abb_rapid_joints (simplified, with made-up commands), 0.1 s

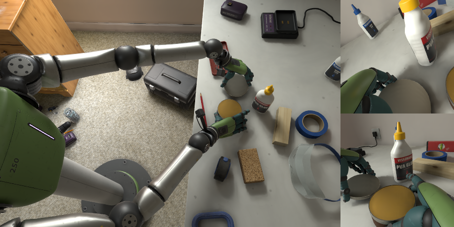R joints 62 -6 -80 44 44 -20 73, 687 221 19, 4 71 -71, 99 6 12, 96, tips 21 21 127, 27 144 97, 4 122 121, -15 133 108, -39 125 83. L joints 57 31 -36 45 54 -54 0, 758 367 24, 3 -15 -99, -100 -1 -3, 96, tips 15 10 124, 21 -106 124, 4 -103 126, -13 -99 121, -28 -99 105. Camera 547 -175 903, -8 42 -90, 100 -1 -9
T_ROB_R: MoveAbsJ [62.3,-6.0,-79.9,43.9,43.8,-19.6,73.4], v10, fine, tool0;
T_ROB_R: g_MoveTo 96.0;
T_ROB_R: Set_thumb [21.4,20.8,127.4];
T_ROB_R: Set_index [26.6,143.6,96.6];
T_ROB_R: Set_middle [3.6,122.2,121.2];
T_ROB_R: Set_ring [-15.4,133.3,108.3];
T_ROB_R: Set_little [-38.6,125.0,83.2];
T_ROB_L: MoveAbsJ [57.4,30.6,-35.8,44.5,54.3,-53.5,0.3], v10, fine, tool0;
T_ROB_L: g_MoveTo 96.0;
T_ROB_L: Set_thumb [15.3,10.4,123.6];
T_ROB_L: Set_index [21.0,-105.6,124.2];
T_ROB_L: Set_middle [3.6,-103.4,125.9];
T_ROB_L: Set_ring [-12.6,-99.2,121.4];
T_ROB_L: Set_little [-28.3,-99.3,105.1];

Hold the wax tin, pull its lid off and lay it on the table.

T_ROB_R: MoveAbsJ [62.4,-6.0,-80.0,43.9,44.2,-19.7,73.3], v10, fine, tool0;
T_ROB_R: g_MoveTo 82.5;
T_ROB_R: Set_thumb [21.9,37.4,125.9];
T_ROB_R: Set_index [26.5,143.2,96.8];
T_ROB_R: Set_middle [4.6,105.4,126.0];
T_ROB_R: Set_ring [-15.4,133.5,108.2];
T_ROB_R: Set_little [-38.7,125.2,83.2];
T_ROB_L: MoveAbsJ [57.1,30.3,-35.7,43.9,54.4,-52.8,-0.2], v50, fine, tool0;
T_ROB_L: g_MoveTo 84.7;
T_ROB_L: Set_thumb [16.2,-30.7,126.7];
T_ROB_L: Set_index [19.0,-81.0,129.1];
T_ROB_L: Set_middle [5.5,-88.7,126.6];
T_ROB_L: Set_ring [-12.7,-99.0,121.4];
T_ROB_L: Set_little [-28.2,-99.3,105.3];
